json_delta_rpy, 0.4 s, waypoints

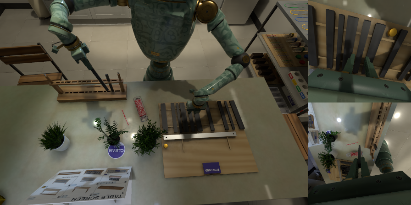R 499 -233 404, -1 22 -98, -73 -67 -15, 9. L 400 353 92, -1 1 -100, -38 92 1, 29. Base. Camera 899 243 1013, -46 -14 -88, -34 94 2

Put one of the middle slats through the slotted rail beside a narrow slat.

{"right": {"position": {"x": 1.7, "y": -166.1, "z": -20.2}, "rotation": {"roll": -11.7, "pitch": -1.1, "yaw": -20.5}, "grip": 0.00}, "left": {"position": {"x": -0.8, "y": 0.1, "z": -5.5}, "rotation": {"roll": 0.5, "pitch": -0.6, "yaw": 0.1}}, "base": {"forward": 0.1, "left": -0.2, "turn_left": 0.0}}
